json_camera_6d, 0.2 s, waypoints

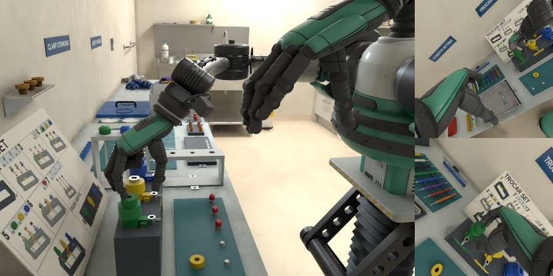R -125 91 635, -4 94 33, -93 9 -37, 44, tips 15 18 124, 24 76 126, 7 76 125, -10 40 66, -21 39 59. L 109 -23 405, -2 95 32, 99 -2 11, 96, tips 15 12 123, 21 -106 124, 4 -106 125, -13 -107 122, -28 -104 102. Base. Camera 483, 2 -95 -32
{"right": {"position": [-0.125, 0.091, 0.635], "rotation": [0.374, 0.325, -0.869, -0.926, 0.090, -0.365], "gripper": 0.044, "thumb": [0.015, 0.018, 0.124], "index": [0.024, 0.076, 0.126], "middle": [0.007, 0.076, 0.125], "ring": [-0.010, 0.040, 0.066], "little": [-0.021, 0.039, 0.059]}, "left": {"position": [0.109, -0.023, 0.405], "rotation": [-0.108, -0.323, 0.940, 0.994, -0.018, 0.108], "gripper": 0.096, "thumb": [0.015, 0.012, 0.123], "index": [0.021, -0.106, 0.124], "middle": [0.004, -0.106, 0.125], "ring": [-0.013, -0.107, 0.122], "little": [-0.028, -0.104, 0.102]}, "base": [0.000, 0.000, 0.000]}

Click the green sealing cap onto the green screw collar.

{"right": {"position": [-0.117, 0.096, 0.639], "rotation": [0.373, 0.322, -0.870, -0.927, 0.085, -0.366], "gripper": 0.044, "thumb": [0.015, 0.017, 0.125], "index": [0.025, 0.077, 0.126], "middle": [0.007, 0.076, 0.125], "ring": [-0.010, 0.040, 0.066], "little": [-0.021, 0.039, 0.059]}, "left": {"position": [0.109, -0.024, 0.405], "rotation": [-0.108, -0.320, 0.941, 0.994, -0.015, 0.109], "gripper": 0.096, "thumb": [0.015, 0.012, 0.123], "index": [0.021, -0.106, 0.124], "middle": [0.004, -0.106, 0.125], "ring": [-0.013, -0.107, 0.122], "little": [-0.028, -0.104, 0.102]}, "base": [0.000, 0.000, 0.000]}
